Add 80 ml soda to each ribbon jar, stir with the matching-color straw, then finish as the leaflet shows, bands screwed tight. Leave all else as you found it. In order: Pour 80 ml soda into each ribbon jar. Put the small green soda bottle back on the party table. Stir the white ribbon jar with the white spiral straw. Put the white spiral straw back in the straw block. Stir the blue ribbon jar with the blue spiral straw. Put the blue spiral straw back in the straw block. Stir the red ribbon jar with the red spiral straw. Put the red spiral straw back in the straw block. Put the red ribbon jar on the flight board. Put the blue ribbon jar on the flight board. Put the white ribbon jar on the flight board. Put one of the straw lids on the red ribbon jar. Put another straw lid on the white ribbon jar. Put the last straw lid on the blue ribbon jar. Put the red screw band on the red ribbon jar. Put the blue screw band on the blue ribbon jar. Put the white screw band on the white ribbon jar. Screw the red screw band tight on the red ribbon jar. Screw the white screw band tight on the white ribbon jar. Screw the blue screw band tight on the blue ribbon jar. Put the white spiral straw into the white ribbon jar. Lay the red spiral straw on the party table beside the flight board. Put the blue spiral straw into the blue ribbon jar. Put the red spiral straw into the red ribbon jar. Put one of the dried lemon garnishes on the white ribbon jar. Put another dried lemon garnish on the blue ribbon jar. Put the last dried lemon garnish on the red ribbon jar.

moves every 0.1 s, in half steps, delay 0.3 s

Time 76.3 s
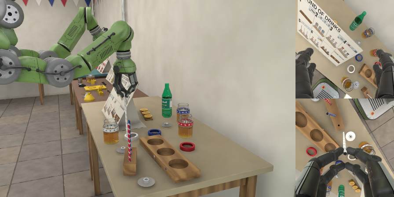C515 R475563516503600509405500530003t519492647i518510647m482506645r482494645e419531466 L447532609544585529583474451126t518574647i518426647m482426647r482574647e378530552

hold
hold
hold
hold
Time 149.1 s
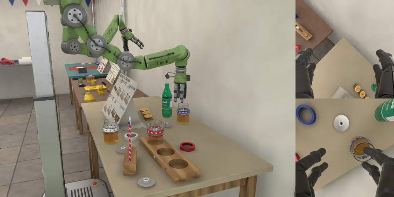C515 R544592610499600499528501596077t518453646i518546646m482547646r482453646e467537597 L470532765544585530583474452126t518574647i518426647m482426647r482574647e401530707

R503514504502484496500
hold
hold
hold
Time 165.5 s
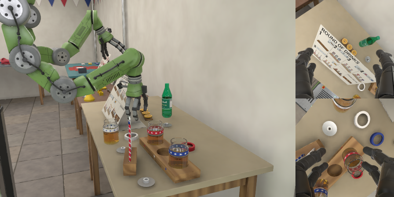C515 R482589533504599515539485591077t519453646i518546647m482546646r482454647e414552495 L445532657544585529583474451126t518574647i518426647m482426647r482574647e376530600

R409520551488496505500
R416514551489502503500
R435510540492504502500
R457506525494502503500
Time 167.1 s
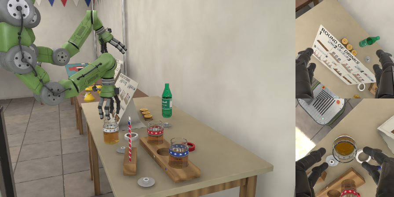C515 R449597552500600500534500594077t519453646i518546647m482546646r482454647e398556499 L445532657544585529583474451126t518574647i518426647m482426647r482574647e376530600

R499504497t500506500i500495500m500495500r500505500
R498516499
R498528499i500495500m500495500r500505500
R499536497t500505500i500495500m500495500r500505500
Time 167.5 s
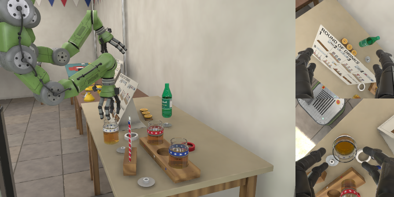C515 R450597552500600500534500594077t519453646i518546647m482546646r482454647e398556499 L445532657544585529583474451126t518574647i518426647m482426647r482574647e376530600

R499536497t500505500i500495500m500495500r500505500
R497526496t500505500i500495500m500495500r500505500
R499514497t500505500i500495500m500495500r500505500
R498506499t500504500i500495500m500495500r500505500
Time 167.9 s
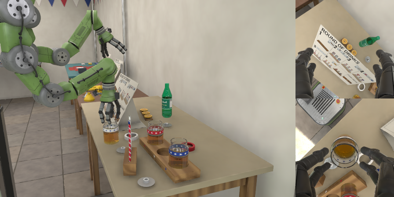C515 R450604552500600500534500594064t519461646i518540647m482540646r482460647e398558498 L445532657544585529583474451126t518574647i518426647m482426647r482574647e376530600

Rt500504500i500495500m500495500r500505500
Rt500499500i500495500m500499500r500505500
R499498497t499500500i500499500r500501500
Rt500509498i500487497m500487497r500513497
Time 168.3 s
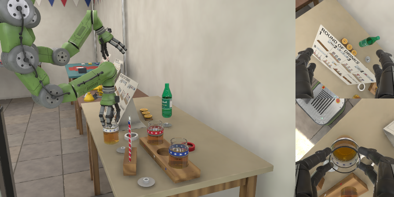C515 R449607552500600500534500594054t519465646i518535647m482535646r482465647e397559498 L445532657544585529583474451126t518574647i518426647m482426647r482574647e376530600

Rt500520495i500474492m500472492r500527492
Rt500527491i500463486m500462486r500537486
Rt500526492m500464487r500536487
R499486497
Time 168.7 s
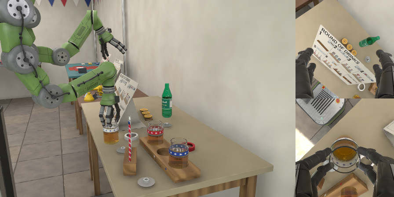C515 R449607552500600500534500594051t518466646i518533646m482534646r482467646e397559497 L445532657544585529583474451126t518574647i518426647m482426647r482574647e376530600

R501464498
R516444500501502498500
R542432502500506500500
R566430504500508500500
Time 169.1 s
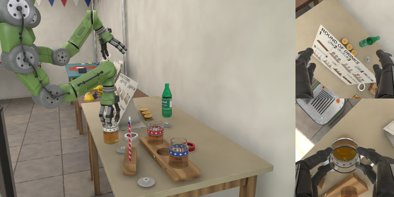C515 R450605552500600500534500594048t519468646i518532646m482532646r482468646e397559497 L445532657544585529583474451126t518574647i518426647m482426647r482574647e376530600

R579432506500508500500
R581436505500508500500
R582434503500508500500
R579434501500508500500
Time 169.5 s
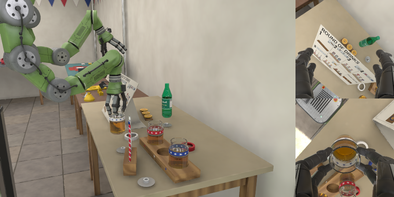C515 R460592553500600500538500592048t519468646i518532646m482532646r482468646e404554502 L445532657544585529583474451126t518574647i518426647m482426647r482574647e376530600

R578434503501510498500
R578434503499510497500
R577436500499508497500
R572442493501508498500
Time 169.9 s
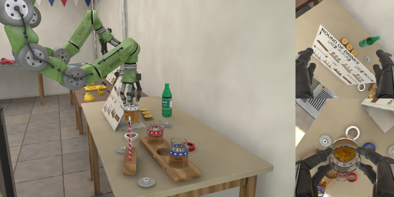C515 R478579554499600500544500590048t519468646i518532646m482532646r482468646e418543510 L445532657544585529583474451126t518574647i518426647m482426647r482574647e376530600

R564450482501506498500
R554460470501504498500
R542470459
R533480447
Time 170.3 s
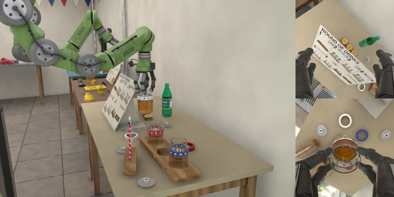C515 R495567554499600500550501587048t519468646i518532646m482532646r482469646e432531515 L445532657544585529583474451126t518574647i518426647m482426647r482574647e376530600

R525490436
R515500424
R508510413500498500500
R501518405500494500500
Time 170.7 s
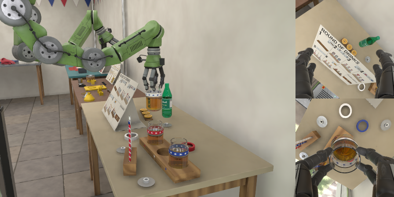C515 R505562545500600500551500586048t519468646i518532646m482532646r482469646e439525512 L445532657544585529583474451126t518574647i518426647m482426647r482574647e375530600

R496522401498494499500
R497526408498496499500
R504534420
R512548439500504500500
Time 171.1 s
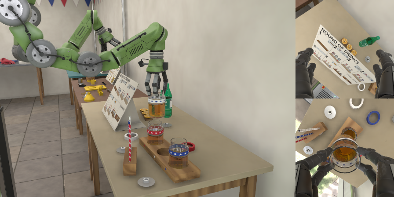C515 R506565526500600500549500587048t519468646i518532646m482532646r482469646e438529503 L445532657544585529583474451126t518574647i518426647m482426647r482574647e376530600

R523562462500508500500
R530574482500512500500
R536582497498514499500
R530576503499512497500
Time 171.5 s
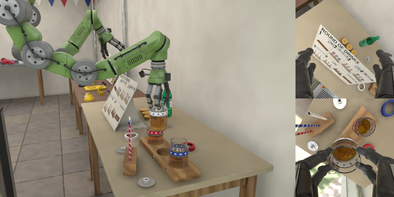C515 R508575510500600500549500587048t519468646i518532646m482532646r482468646e436535494 L445532657544585529583474451126t518574647i518426647m482426647r482574647e376530600

R516556504501508498500
R504532502
R497510501
hold
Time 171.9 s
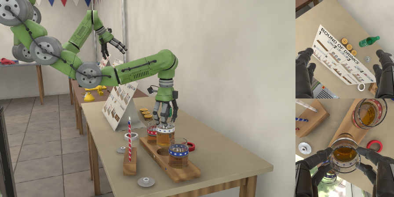C515 R516593509499600500557501582048t519468646i518532646m482532646r482469646e440538494 L446532657544585529583474451126t518574647i518426647m482426647r482574647e376530600

R497494501499500497500
R497496501
hold
R497498501
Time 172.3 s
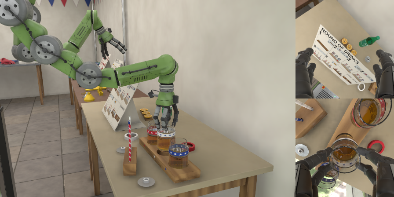C515 R516596509500600500557500582048t519468646i518532646m482532646r482469646e440538494 L445532657544585529583474451126t518574647i518426647m482426647r482574647e375530600

R498504499
R496510498
R496514498
R497514501
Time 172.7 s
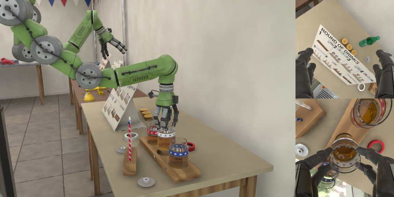C515 R516596509500600500557500582048t519468646i518532646m482532646r482469646e440539494 L445532657544585529583474451126t518574647i518426647m482426647r482574647e376530600

R498514499i501464487m501464487r501535487
R498514499i501464487m501464487r501535487
R498512499i501464487m501464487r501535487
R498508499i501464487m501465487r501535487
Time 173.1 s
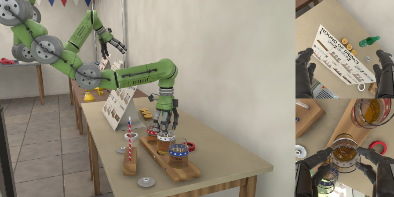C515 R516601509500600500557500582048t519468646i518532646m482532646r482469646e440539494 L445532657544585529583474451126t518574647i518426647m482426647r482574647e376530600

R496504498i501464487m501465487r501535487
R496502498i501464487m501465487r501535487
Ri501464487m501465487r501535487
Ri501464487m501465487r501535487
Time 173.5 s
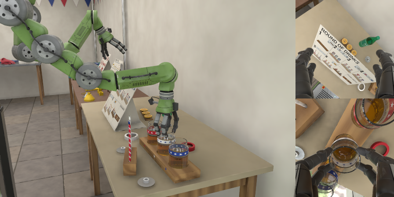C515 R516604509500600500557500582048t519468646i518532646m482532646r482468646e440539494 L445532657544585529583474451126t518574647i518426647m482426647r482574647e376530600

Ri502464487m502465487r502535487
Ri502464487m502465487r502535487
R498496499i502464487m502465487r502535487
Ri502464487m502465487r502535487
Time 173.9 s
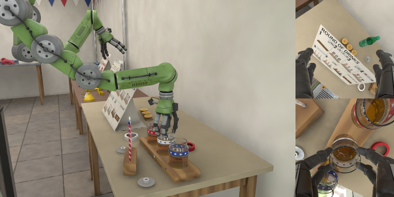C515 R516604509500600500557500582048t519468646i518532646m482532646r482468646e440539494 L445532657544585529583474451126t518574647i518426647m482426647r482574647e376530600

Rt499524493i502464487m502465487r502535487
Ri502464487m502465487r502535487
Ri502464487m502465487r502535487
Ri502464487m502465487r502535487
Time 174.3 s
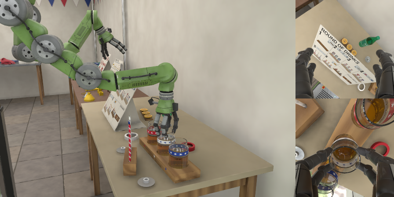C515 R516604509500600500557500582048t519468646i518532646m482532646r482468646e440539494 L445532657544585529583474451126t518574647i518426647m482426647r482574647e376530600

Ri502464487m502465487r502535487
Ri502464487m502465487r502535487
R498498499t499519495i501472492m501473492r501527492
Rt500506499i501490498m501490498r501510498
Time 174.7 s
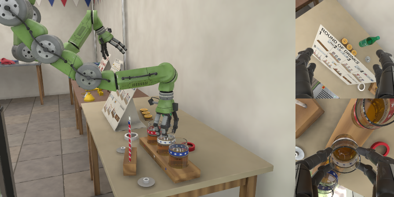C515 R516604509500600500557500582048t519468646i518532646m482532646r482468646e440539494 L445532657544585529583474451126t518574647i518426647m482426647r482574647e376530600

Rt500499500i500501500m500501500r500499500
Rt500499500i500501500m500501500r500499500
Rt500499500i500502500m500501500r500499500
Rt500499500i500502500m500502500r500499500
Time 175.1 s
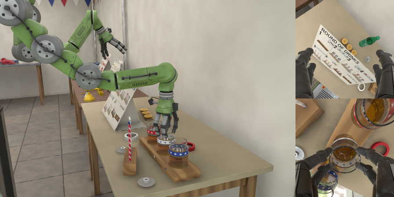C515 R516604509500600500557500582049t519467646i518532646m482533646r482468646e440539494 L445532657544585529583474451126t518574647i518426647m482426647r482574647e376530600

Rt500495500i500506500m500505500r500494500
Rt499494500i500506500m500506500r500493500
Ri500504500r500495500
Rt499498500m500502500
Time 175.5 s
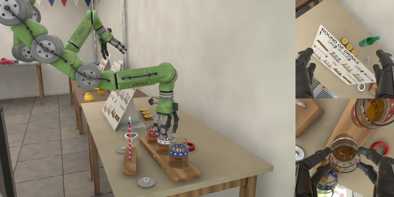C515 R516604509500600500557500582055t519465646i518535646m482535646r482465646e440539494 L445532657544585529583474451126t518574647i518426647m482426647r482574647e376530600

hold
R496498498
R496496498
R498486499
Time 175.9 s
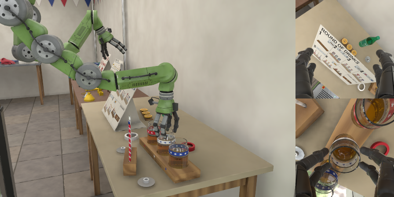C515 R516604509500600500557500582064t518459646i518540646m482540646r482460646e440539494 L445532657544585529583474451126t518574647i518426647m482426647r482574647e376530600

R498474499
R498466499
R498466499
R496478498
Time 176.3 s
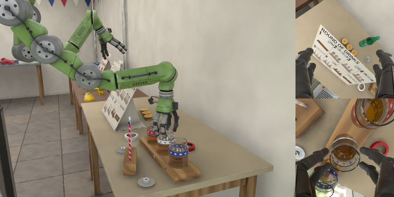C515 R516602509500600500557500582064t518460646i518540646m482540646r482460646e440539494 L445532657544585529583474451126t518574647i518426647m482426647r482574647e376530600

hold
hold
hold
R498472499500490500500t500506500i500494500m500495500r500506500
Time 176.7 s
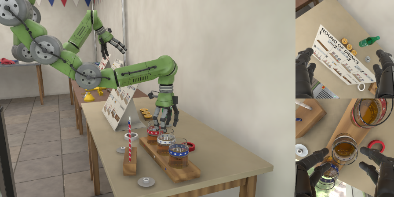C515 R516597509501600500557500582064t518460646i518540646m482540646r482460646e440539494 L445532657544585529583474451126t518574647i518426647m482426647r482574647e376530600

R495446502500480500500t500511500i500489500m500489500r500511500
R475440509502474501500t500512500i500488500m500488500r500512500
R451448519501474503500t500511500i500488500m500488500r500512500
R423468529499480502500t500502500i500497500m500497500r500503500
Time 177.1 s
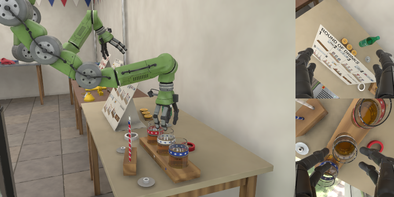C515 R516593509501600500553500585059t518462646i518537646m482538646r482462646e440538494 L445532657544585529583474451126t518574647i518426647m482426647r482574647e376530600

R405488538499486502500t500510498i500486497m500486497r500515497
R396498542499488502500t500503500i500497500m500497500r500503500
R396502542499488502500t500503501i500497501m500497501r500503501
R405510538501488503500t500503500i500494499m500494499r500506499
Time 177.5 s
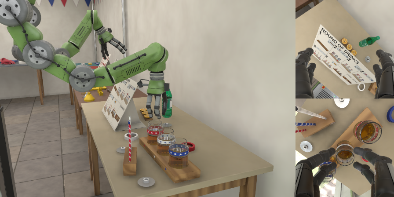C515 R504584514501600500539500592037t518473646i518526646m482527646r482473646e433541495 L445532657544585529583474451126t518574647i518426647m482426647r482574647e376530600

R414520533501488503500t500513496i500481493m500481493r500520493
R429536528499488502500t500501500i500501500m500501500r500499500
R443552522499486502500t500496501
R460570515501486503500i500512504m500511504
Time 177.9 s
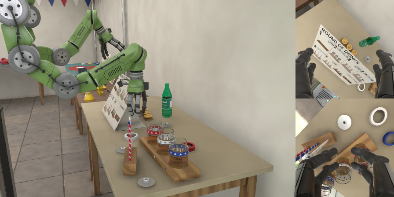C515 R483585523501600500530499595024t518479646i518519646m482519645r482481646e417549495 L445532657544585529583474451126t518574647i518426647m482426647r482574647e376530600

R475584509501488503500t500497501m500505502
R486594504502488501500
R496598500501486498500e482508491 Le502502501
R496590498501488498500
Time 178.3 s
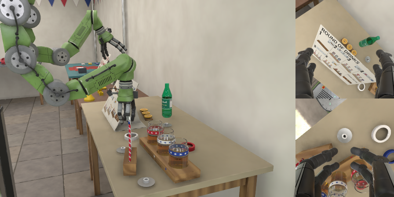C515 R472598528500600500521501598027t518478646i518521646m482521646r482479646e407555494 L445532657544585529583474451126t518574647i518426647m482426647r482574647e376530600

R496572498503492499500
R499548497503494499500
R499528497501496498500
R499512497
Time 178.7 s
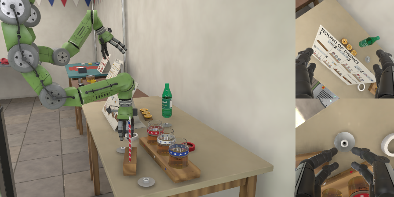C515 R471619528499600499512501599028t518478646i518522646m482522647r482478646e403558493 L445532657544585529583474451126t518574647i518426647m482426647r482574647e376530600

hold
hold
R498512499t500502500i500498500m500497500r500502500e500514500
R498524499t500505500i500496500m500495500r500504500
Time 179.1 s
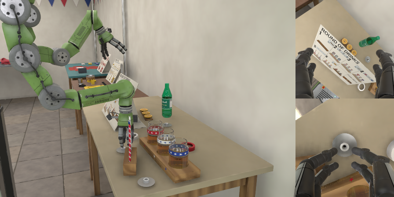C515 R471624528500600500509500600028t518478646i518522646m482522647r482478646e403559493 L445532657544585529583474451126t518574647i518426647m482426647r482574647e376530600

R498526499m500495500
R501520498501500498500t500505500i500496500m500495500r500504500
R498514499t500505500i500496500m500495500r500504500
Rt500505500i500496500m500495500r500504500
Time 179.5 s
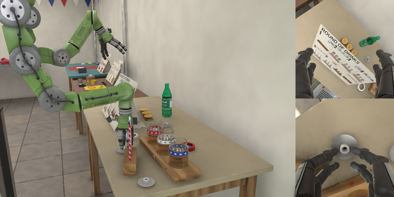C515 R471628528500600500509500600023t518481646i518520646m482519647r482480646e403561493 L445532657544585529583474451126t518574647i518426647m482426647r482574647e376531600

Rt500499500i500501500m500495500r500504500
Rm500495500r500504501
Rm500495500r500504501
Rm500495500r500505500
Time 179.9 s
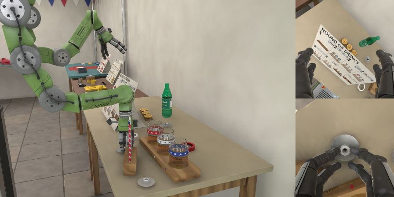C515 R471630528500600500509500600018t518485647i518518647m482513647r482485646e403561493 L445532657544585529583474451126t518574647i518426647m482426647r482574647e376531600

Rm500494500r500506500
Rr500506500
Rr500506500
Rt500504498i500495498m500495497r500505497
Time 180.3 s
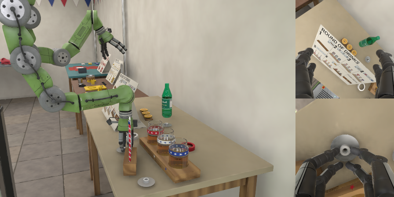C515 R471630528500600500509500600020t518483647i518519647m482508647r482489647e403561493 L445532657544585529583474451126t518574647i518426647m482426647r482574647e376531600

Rt500507498i500490497m500490495r500509495
Rt500511496i500485495m500485492r500513492
R499494497
R499468497t500509497
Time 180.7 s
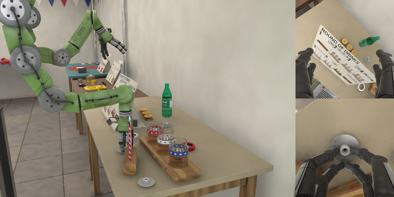C515 R471630528500600500509500600018t518484646i518518646m482506647r482493647e403561493 L445532657544585529583474451126t518574647i518426647m482426647r482574647e376531600

R499438497m500487494
R500410500500504500500
R498392499500506500500
R503384499500508500500
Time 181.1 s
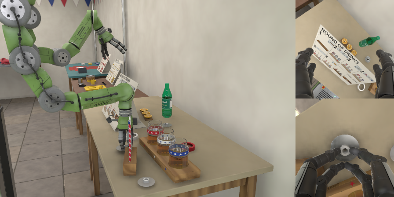C515 R471626528500600500509500600016t518485646i518517646m482505646r482493646e402561492 L445532657544585529583474451126t518574647i518426647m482426647r482574647e376531600

R509390500499508502500
R525406504499508502500
R542422507499508502500
R563442509499508502500
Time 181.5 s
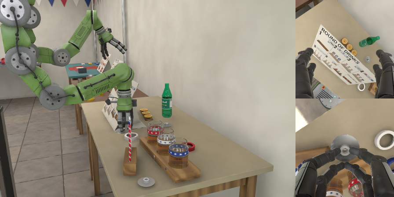C515 R472603528501600501514499599016t518485646i518517646m482505646r482493646e403559493 L445532657544585529583474451126t518574647i518426647m482426647r482574647e376531600

R579460513499508502500
R596478515500508500500
R607490516501508498500
R603494514501514498500
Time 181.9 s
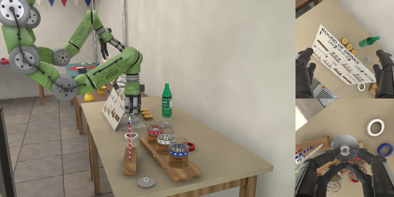C515 R482588530500600500520500598016t518485646i518517646m482505646r482493646e414551497 L445532657544585529583474451126t518574647i518426647m482426647r482574647e376531600

R589498511501518498500
R554512506502516496500
R518522500502510496500
R499518497
